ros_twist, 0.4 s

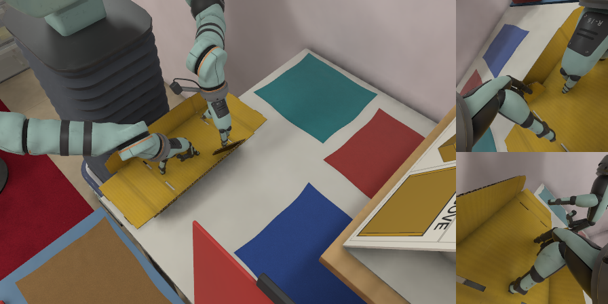R 456 -58 10, -1 -1 -100, 19 98 -1, 62, tips 13 -11 102, 13 91 103, 5 37 62. L 480 47 63, -31 5 -95, -94 15 31, 55, tips 13 10 103, 13 -79 106, 5 -36 63. Base. Camera 915 -334 780, -42 41 -81, 71 71 -1

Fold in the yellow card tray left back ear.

right_twist: {linear: {x: 0.000, y: 0.000, z: 0.000}, angular: {x: 0.00, y: 0.00, z: 0.00}}
right_gripper: {position: 0.047}
right_thumb: {thumb_x: 0.000, thumb_y: 0.000, thumb_z: 0.000}
right_index: {index_x: 0.000, index_y: 0.000, index_z: 0.000}
right_middle: {middle_x: 0.000, middle_y: 0.000, middle_z: 0.000}
left_twist: {linear: {x: -0.007, y: 0.004, z: 0.003}, angular: {x: 0.00, y: 0.00, z: 0.00}}
left_gripper: {position: 0.055}
left_thumb: {thumb_x: 0.000, thumb_y: 0.000, thumb_z: 0.000}
left_index: {index_x: 0.000, index_y: 0.003, index_z: 0.000}
left_middle: {middle_x: 0.000, middle_y: 0.000, middle_z: 0.000}
cmd_vel: {linear: {x: 0.000, y: 0.000}, angular: {z: 0.000}}
